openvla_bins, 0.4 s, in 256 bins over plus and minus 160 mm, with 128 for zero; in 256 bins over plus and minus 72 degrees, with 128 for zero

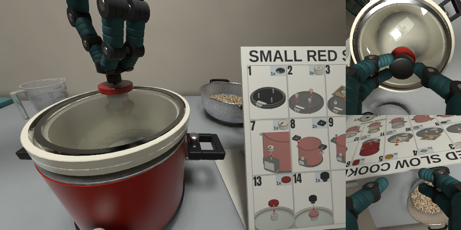R 350 -153 216, 0 87 49, -100 -2 4, 40, tips 0 -29 146, 12 28 147, -12 28 146. L -79 -71 162, -1 88 48, -78 -30 55, 25, tips 0 21 144, 12 -20 146, -12 -22 146. Base. Head -4 29. Camera 273, 0 -88 -48

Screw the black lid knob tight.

128 128 128 128 128 128 82 128 128 128 128 128 128 128 128 128 129 128 129 127 206 171 21 128 130 129 128 126 129 128 126 129 128 128 128 128 128
